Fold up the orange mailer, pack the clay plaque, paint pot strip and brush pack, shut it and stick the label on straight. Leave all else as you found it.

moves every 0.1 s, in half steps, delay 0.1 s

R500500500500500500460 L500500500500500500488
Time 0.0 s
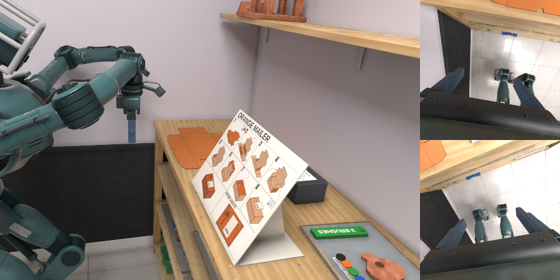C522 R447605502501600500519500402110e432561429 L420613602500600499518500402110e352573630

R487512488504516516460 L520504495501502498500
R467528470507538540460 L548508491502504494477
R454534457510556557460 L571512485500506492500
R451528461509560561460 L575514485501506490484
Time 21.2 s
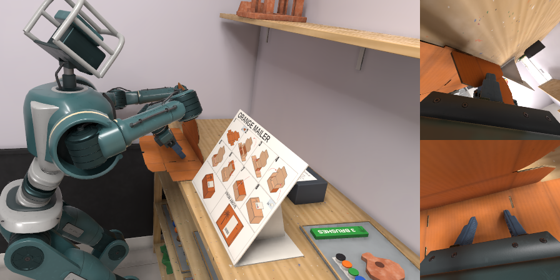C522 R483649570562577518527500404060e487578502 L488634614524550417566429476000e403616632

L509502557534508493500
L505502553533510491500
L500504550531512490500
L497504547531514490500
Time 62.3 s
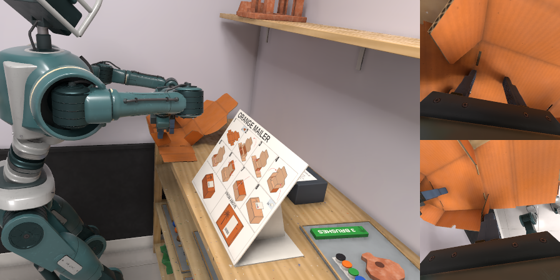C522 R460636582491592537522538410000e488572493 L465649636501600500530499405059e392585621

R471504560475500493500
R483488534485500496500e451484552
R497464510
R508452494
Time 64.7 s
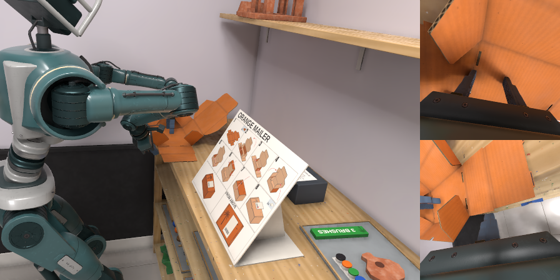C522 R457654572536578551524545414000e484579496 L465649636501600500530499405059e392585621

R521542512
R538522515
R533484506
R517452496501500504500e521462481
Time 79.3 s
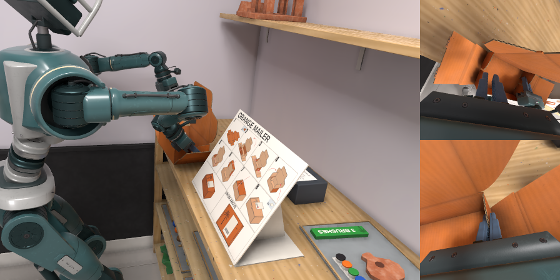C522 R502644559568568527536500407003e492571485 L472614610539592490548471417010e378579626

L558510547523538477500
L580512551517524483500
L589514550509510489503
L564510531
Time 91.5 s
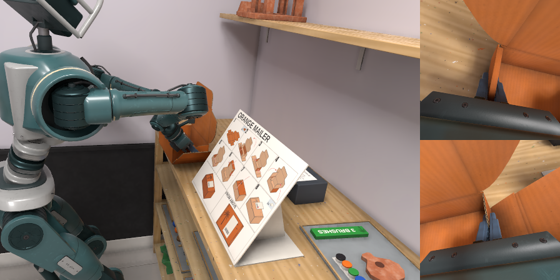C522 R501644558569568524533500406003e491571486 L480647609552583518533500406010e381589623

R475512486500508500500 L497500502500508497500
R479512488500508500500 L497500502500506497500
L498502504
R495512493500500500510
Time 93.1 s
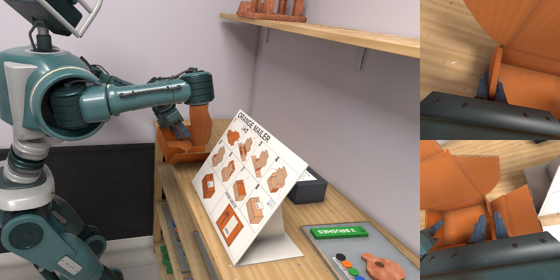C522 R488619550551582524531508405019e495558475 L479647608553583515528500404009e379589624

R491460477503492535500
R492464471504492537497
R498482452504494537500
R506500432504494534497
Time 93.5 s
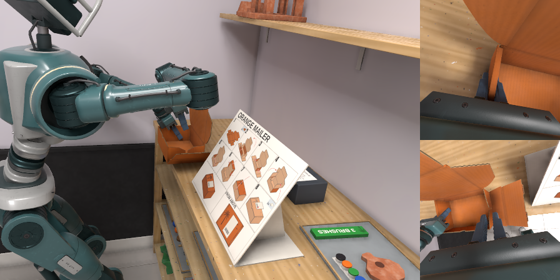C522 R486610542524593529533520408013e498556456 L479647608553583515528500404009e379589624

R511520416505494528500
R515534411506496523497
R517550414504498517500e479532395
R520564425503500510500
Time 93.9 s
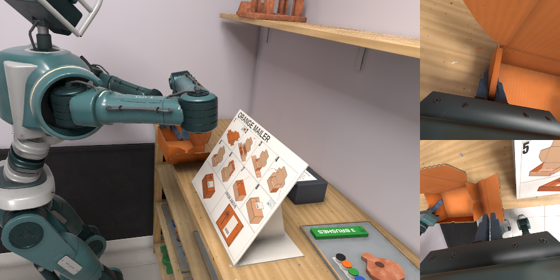C522 R488615526509594533532529410005e497562437 L479647608553583515528500404009e379589624

R516580447505500507500
R510592469508498504500
R502598496511498502500
R498594518515498504505
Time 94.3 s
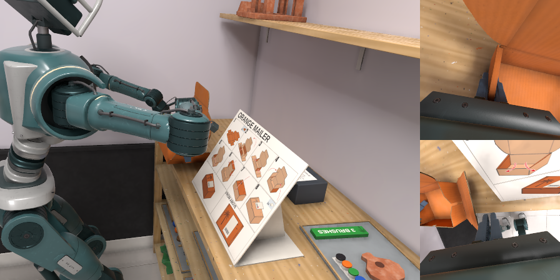C522 R491632516504592538532535412005e492570422 L479647608553583515528500404009e379589624

R495558538522498507500
R495516548527496508505e501514504
R495492555531494510500
R495488555531494510505
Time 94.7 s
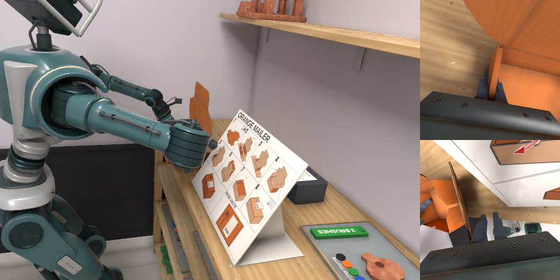C522 R489642523499585553532550420015e492577422 L479647608553583515528500404009e379589624

R495488555531496510500
R496488550531496510500
R499492533521498505500
hold
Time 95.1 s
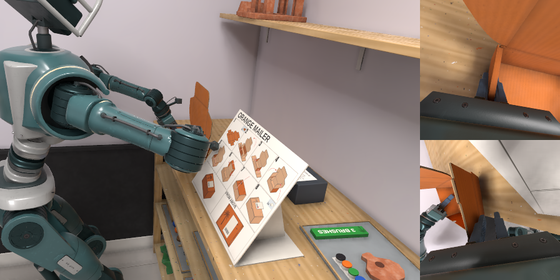C522 R488639534491571570530569434020e492581423 L479647608553583515528500404009e379589624

hold
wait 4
R500502500
hold
hold
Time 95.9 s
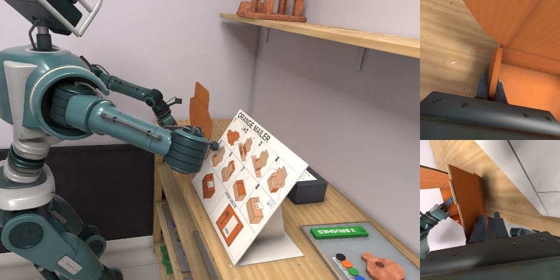C522 R488639534492570571531570435020e492581423 L479647608553583515528500404009e379589624

hold
R495490521515496507518 L498520504500500497490
R489478540530494511528
R485472552530494511500
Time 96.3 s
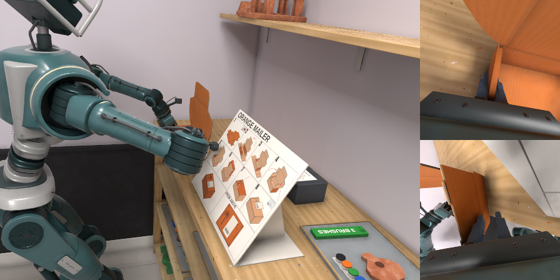C522 R487637538487562577529577443034e492583423 L479647608554583515528499404009e379589624

R484472558523496511500 L498520504502500499500
R486478564508498511500
R490488566495500511500e522494565
R496494557481502508500
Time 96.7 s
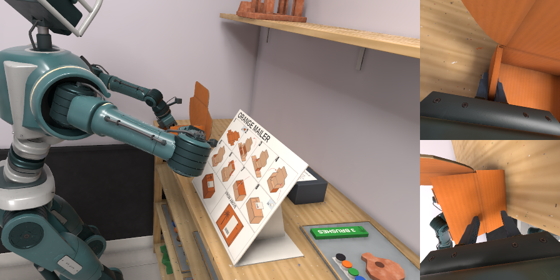C522 R484632549482554582525583450047e493586429 L479647609553583515528499404009e379589624

R503500542471502504500
R506506530463502499500
R510510517460502496500
R509512509459502495500
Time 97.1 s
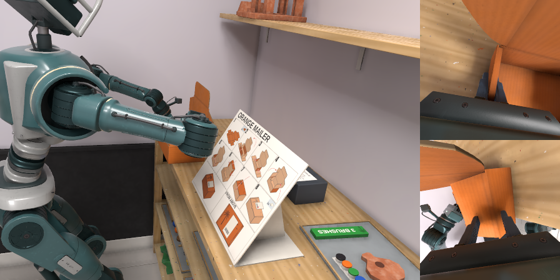C522 R484632556481570569522572434048e497580443 L479647609553583516529500404009e379589624

R509512506458502493500
R511514505459502490500
R511516505460502489500
R510516503462502485500e495464570
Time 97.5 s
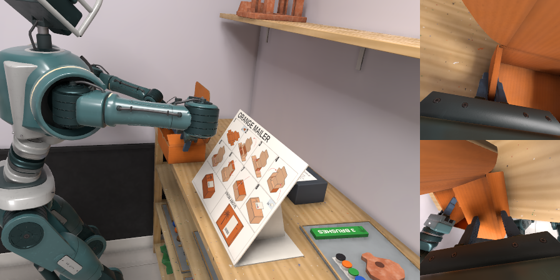C522 R486634557486587547525549417048e499573456 L479647609553583516529500404009e379589624

R510516503463502482500e489462571
R510518503468502479500
R510520503470502475497
R511520502475502471500
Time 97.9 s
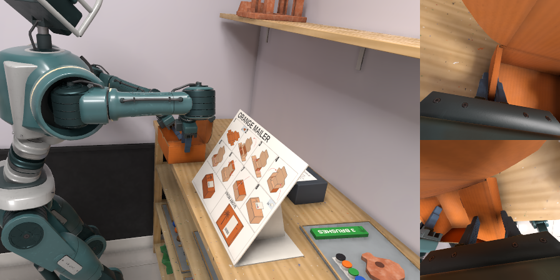C522 R487637558499597525529524407048e497567471 L479647609553583516529500404009e379589624

R511520502478504469500
R516522501486504466497
R518522502492504461493
R520524501499504461500
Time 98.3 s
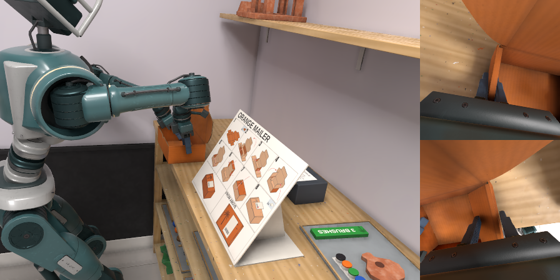C522 R489640559522597512529505405038e493563482 L479647609553583516529500404009e379589624

R520522501504502460496
R520520501507500461500e487496526
R520520501509500464496e487496524
R516524498505500477500
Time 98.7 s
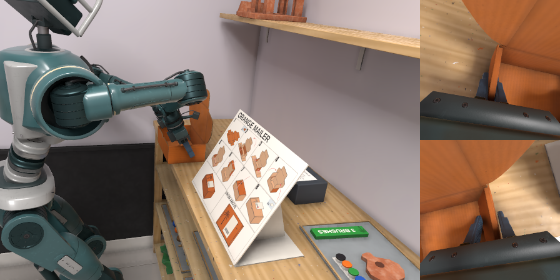C522 R493644559548586514529500404031e490562488 L479647609553583516529500404009e379589624

R510526497502500489492
R508522494
R509520489497502500490
R508520484496502501490
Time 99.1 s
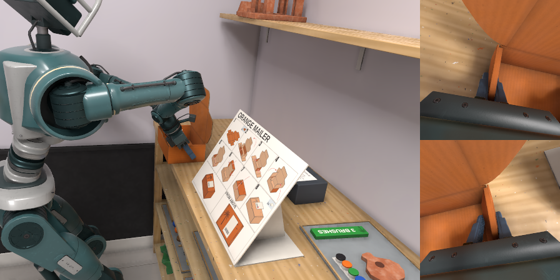C522 R494645559555581518529502404026e489562490 L479647609553583516529500404009e379589624

R510518483496502501490
R509516481493502500490
R510516483491502501490
R508516484491502501491
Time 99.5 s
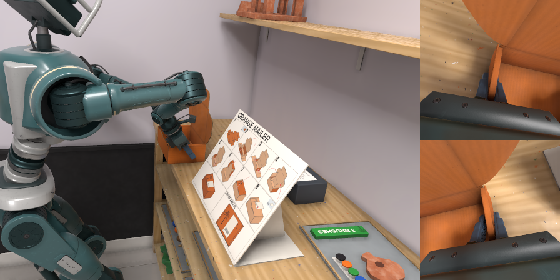C522 R495645558555581520530503405016e490562488 L479647609553583516529500404009e379589624

R508516487491502501493
R506514491493502500495
R506514491494504502495
R507514493497502502495
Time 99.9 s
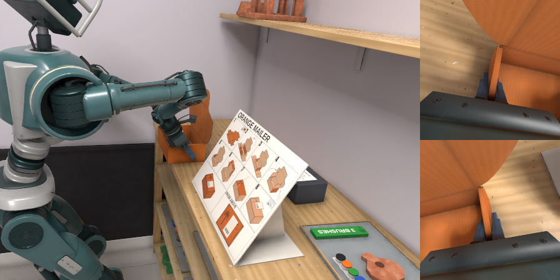C522 R495646557556581518529501404009e490562488 L479647609553583516529500404009e379589624

hold
hold
R507518495498502501508
R505522497
R503526498497502502508
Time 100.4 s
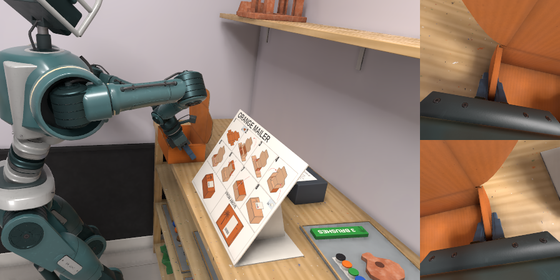C522 R495646557556581518529501404010e490562488 L479647609553583516529500404009e379589624

R503528498
hold
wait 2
R506522498 E492497
E469489
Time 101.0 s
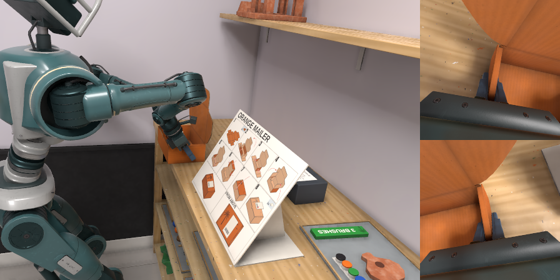C522 R495647557554582517529500404010e490563489 L479647609553583516529500404009e379589624

E436477
E402465
E379457
E371454
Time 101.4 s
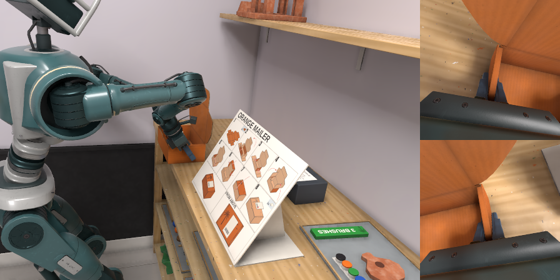C522 R495647557554582517529500404009e490563489 L479647609553583516529500404009e379589624

E381458
E407467
R505522498501502498500 E443480
hold
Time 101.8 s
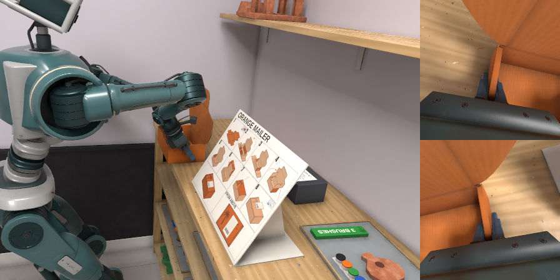C522 R495647557554582516529500404009e490563489 L479647609553583516529500404009e379589624

hold
R506522499
hold
hold
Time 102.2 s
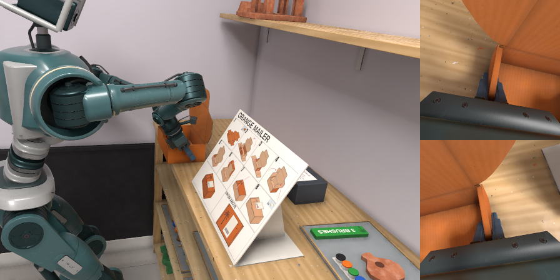C522 R495647557554582517529501404009e490563488 L479647609553583516529500404009e379589624

hold
R506512499 L500508500
R508502497 L504498499
R529500496 L525498498
R550502493e506496489 L547498497
R560502493500504500500 L557500494500502500500
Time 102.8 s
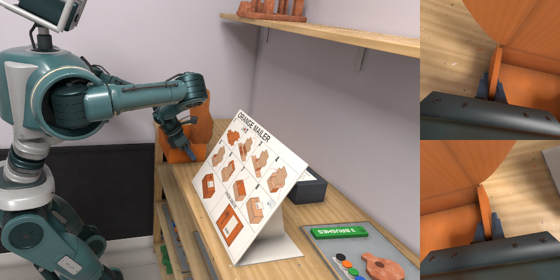C522 R497647557555582517529500404010e490563487 L481646609554583516529500404009e380589623

R556504492498506500520 L555500496500504500521
R537504495 L535502497
hold
R502504500 L502502500
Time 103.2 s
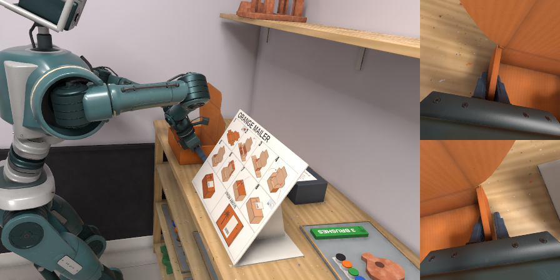C522 R507647555555582515527500404025e492563484 L491646608554583515527500404020e389590620

hold
hold
R498498500 L498496500
R482468495 L480460495e482476514
R465430491 L465418493e471458522
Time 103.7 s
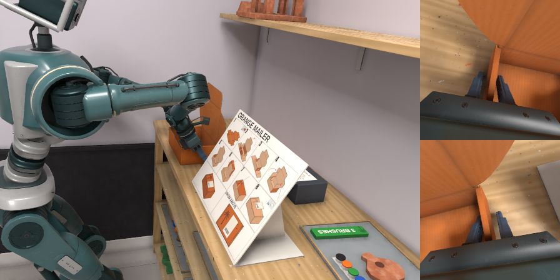C522 R507646555555582515527499404030e492563484 L491645608554583515527500404030e389590620

R461404490 L459394492500500502500e471448522
R467404491500500502500 L462398495497498508500
R466422485495498518500 L455422502492498525500
R459440474491500531521e504462460 L443448506490502539503
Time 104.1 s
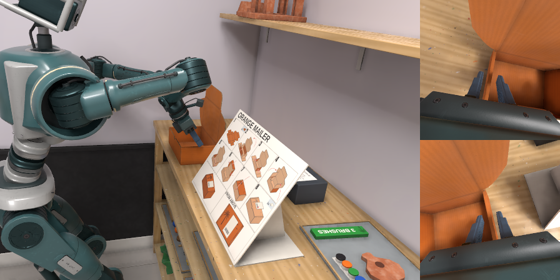C522 R499627553554583515527500404030e491552481 L482625606551585514528500404030e384580624

R462456458490504539500e509474451 L424470507494514542500
R465462446492510541540e513484439 L412482507499528536505
R478464428499520532540e513488423 L408490507504540525500
R491462420503526521540e510488415 L410494505510546518500
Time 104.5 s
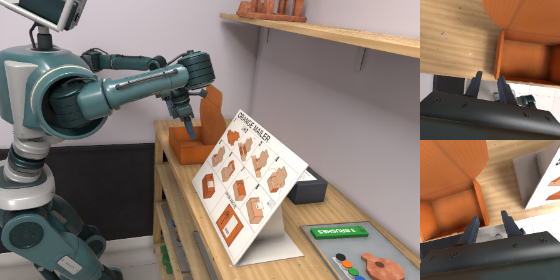C522 R492618543530595508522502403054e493546471 L466618608528596507514503401035e380573626

R498474443503520510540e504490442 L410496507510548514500
R499490480501508504540 L412496507510550512505
R500502500498502500533 L412498509510550512500
L418498506508546511500
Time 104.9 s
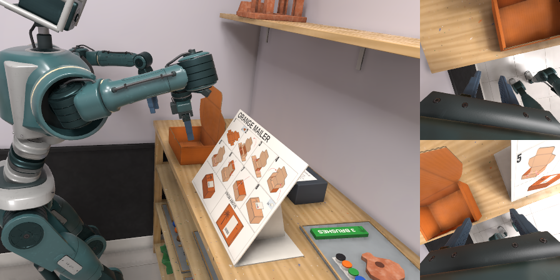C522 R491613534524597508511505401090e494544458 L448618609522597506478511403040e365571628

L447498502505528507500
L480500501501510504500
L498502500500502502500
hold
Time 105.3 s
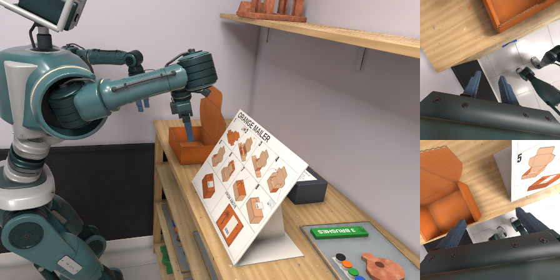C522 R491613534525597507511504401109e494544459 L438617610519598505461512409040e355571628

L502500500
hold
R500500500
R498498498 L500500500
hold
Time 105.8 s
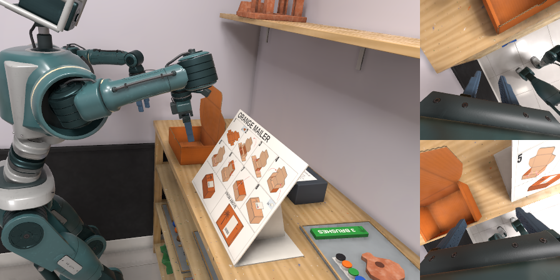C522 R491613534525597507511504401109e494544459 L439617610519598505461512409040e356571628

R500500500
hold
hold
R500496500 L500496500
R500484500e500486498 L500486500e500482500
